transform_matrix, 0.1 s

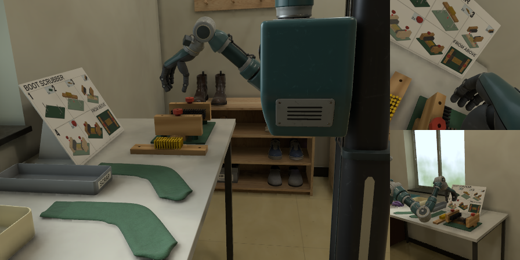R 429 -431 962, 3 -4 -100, 99 -17 3, 47, tips 15 16 124, 21 78 125, 4 78 125, -12 79 122, -27 80 109. Base. Camera 72 806 1176, 22 -94 -27, -97 -22 -5
matrix: 0.166 0.986 0.028 0.429 0.986 -0.165 -0.037 -0.431 -0.032 0.034 -0.999 0.962; gripper: 0.047; thumb: 0.015 0.016 0.124; index: 0.021 0.078 0.125; middle: 0.004 0.078 0.125; ring: -0.012 0.079 0.122; little: -0.027 0.080 0.109
base: 0.000 0.000 0.000

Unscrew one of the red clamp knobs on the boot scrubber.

matrix: 0.276 0.961 0.008 0.430 0.961 -0.276 -0.005 -0.439 -0.003 0.009 -1.000 0.955; middle: 0.004 0.078 0.126
